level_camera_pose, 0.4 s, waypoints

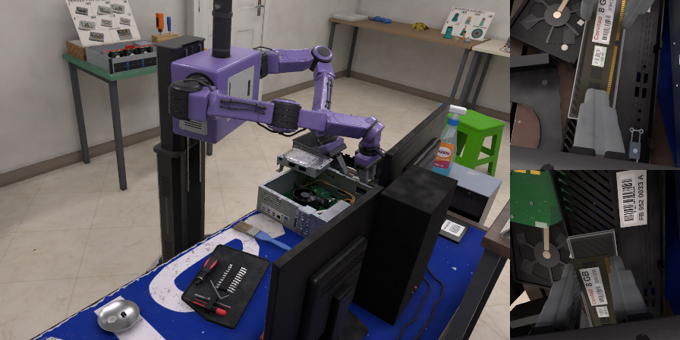R 452 722 1260, 17 98 9, -72 19 -67, 30. L 382 732 1334, 49 79 -37, -72 13 -68, 0. Base. Camera 1532, 3 49 87, 100 -7 0
R613680565517598509428519433030 L596683584549579463428513432000 B500500500

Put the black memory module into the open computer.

R613677565517598509428519433028 L599667593529591470430499428016
